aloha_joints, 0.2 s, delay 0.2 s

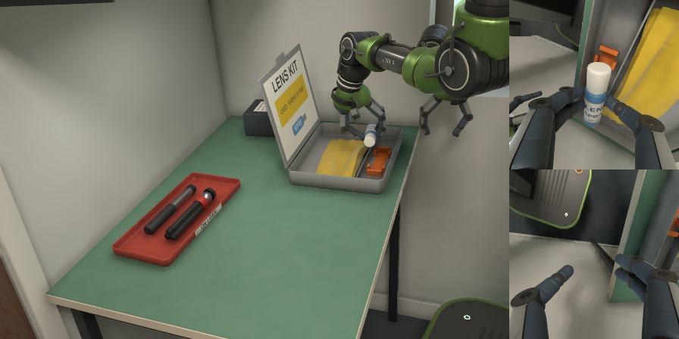R joints -7 -21 100 -11 -107 -21, 283 -209 51, 15 8 -99, 88 44 17, 59, tips 0 -39 145, 12 38 146, -12 38 146. L joints -32 1 87 -10 -70 -117, 409 -36 98, -27 -33 -91, 86 35 -38, 24, tips 0 22 145, 12 -19 147, -12 -19 146. Torso joints 768. Base. Camera -73 1055 668, 54 -69 -48, -82 -57 -11
[-0.566, 0.020, 1.520, -0.173, -1.226, -2.048, 0.19, 0.000, 0.022, 0.145, 0.012, -0.019, 0.147, -0.012, -0.019, 0.146, -0.114, -0.362, 1.739, -0.184, -1.871, -0.364, 0.47, 0.000, -0.039, 0.145, 0.012, 0.038, 0.146, -0.012, 0.038, 0.146, 0.768, 0.000, 0.000, 0.000]

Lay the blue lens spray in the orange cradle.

[-0.671, 0.043, 1.484, -0.300, -1.206, -2.090, 0.07, 0.000, 0.010, 0.141, 0.012, -0.009, 0.143, -0.012, -0.011, 0.144, -0.113, -0.362, 1.740, -0.184, -1.871, -0.364, 0.47, 0.000, -0.039, 0.145, 0.012, 0.038, 0.146, -0.012, 0.038, 0.146, 0.768, 0.000, 0.000, 0.000]
